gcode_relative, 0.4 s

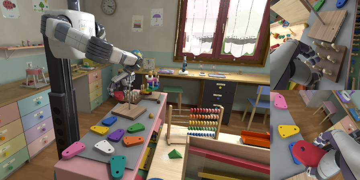R 373 -101 982, 2 -3 -100, -83 -56 0, 51, tips 15 16 124, 24 80 125, 7 83 125, -10 41 58, -21 41 53. L 311 250 938, 0 0 -100, -63 78 0, 22, tips 15 -29 125, 24 -65 126, 7 -65 125, -10 -40 66, -21 -39 60. Base. Camera 725 -971 1322, -26 91 -32, 96 28 1

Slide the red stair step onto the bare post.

T1 G91 G1 X-7.5 Y89.1 Z52.6 A0.6 B-0.4 C30.8 S36.3
T1 M100 (ring) -0.5 2.4 -1.9
T1 M100 (little) -0.3 0.8 -1.8
T2 G91 G1 X0.0 Y0.0 Z0.0 A0.0 B0.0 C0.0 S21.3
